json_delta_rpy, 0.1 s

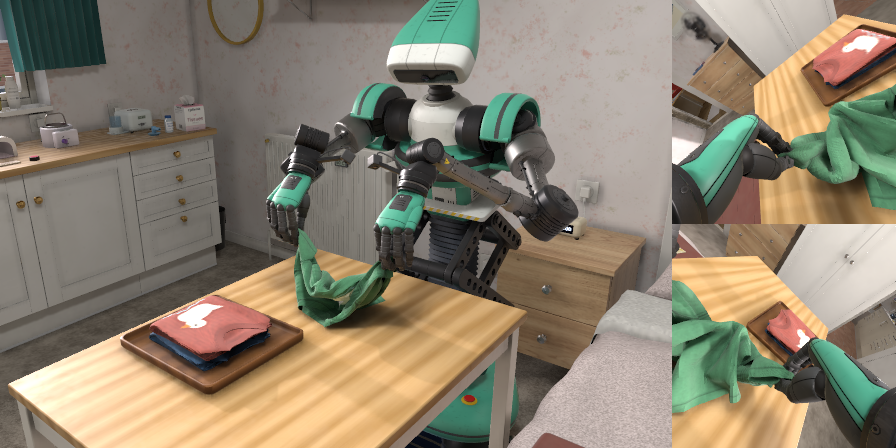R 642 -11 138, 1 1 -100, 98 18 1, 0, tips 16 42 124, 21 52 126, 6 48 124, -12 47 122, -28 49 109. L 629 226 140, 0 -1 -100, -99 -11 0, 0, tips 15 -39 125, 22 -51 126, 6 -51 125, -12 -47 122, -28 -49 109. Base. Camera 1517 852 604, -72 -61 -33, -64 76 -2

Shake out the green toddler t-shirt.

{"right": {"position": {"x": -0.8, "y": -0.4, "z": 1.4}}, "left": {"position": {"x": -0.6, "y": 0.0, "z": 1.4}}}
